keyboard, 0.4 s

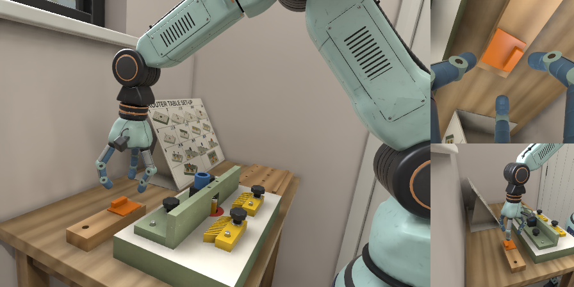R -178 241 555, -6 100 3, -90 -7 43, 64, tips 0 -40 147, 35 20 147, -35 20 147. Base. Camera 312, 2 23 97, 99 -10 0

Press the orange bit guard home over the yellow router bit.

> a4 f10 q1
